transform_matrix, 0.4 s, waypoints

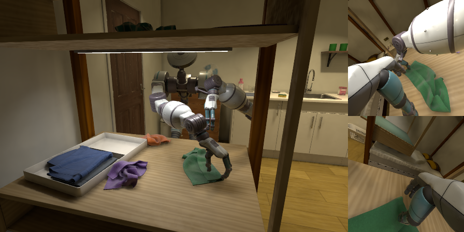R 922 303 870, 0 0 -100, 48 88 0, 62, tips 21 17 154, 30 101 154, 6 99 155. L 683 250 1033, 0 0 -100, -100 -8 0, 118, tips 21 11 153, 30 -127 154, 6 -128 154. Base. Camera 1790 268 1383, -94 -19 -27, -20 98 0
right matrix: -0.877 0.481 0.001 0.922 0.481 0.877 0.003 0.303 0.000 0.003 -1.000 0.870; gripper: 0.062; thumb: 0.021 0.017 0.154; index: 0.030 0.101 0.154; middle: 0.006 0.099 0.155
left matrix: 0.085 -0.996 0.003 0.683 -0.996 -0.085 0.004 0.250 -0.004 -0.003 -1.000 1.033; gripper: 0.118; thumb: 0.021 0.011 0.153; index: 0.030 -0.127 0.154; middle: 0.006 -0.128 0.154
base: 0.000 0.000 0.000

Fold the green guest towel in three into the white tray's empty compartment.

right matrix: -0.873 0.488 0.001 0.922 0.488 0.873 0.003 0.302 0.000 0.003 -1.000 0.874; gripper: 0.066; thumb: 0.021 0.014 0.153; middle: 0.006 0.101 0.154
left index: 0.030 -0.127 0.155
